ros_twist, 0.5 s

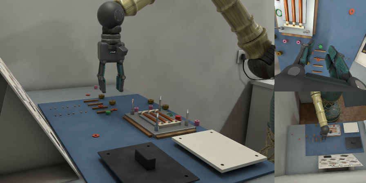R 843 -306 117, -2 0 -100, 96 -29 -2, 46. Base. Camera 1327 524 342, -56 -79 -24, -82 57 3

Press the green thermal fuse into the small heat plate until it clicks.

twist: {linear: {x: 0.009, y: -0.011, z: 0.001}, angular: {x: 0.01, y: -0.01, z: -0.01}}
gripper: {position: 0.046}
cmd_vel: {linear: {x: 0.000, y: 0.000}, angular: {z: 0.000}}
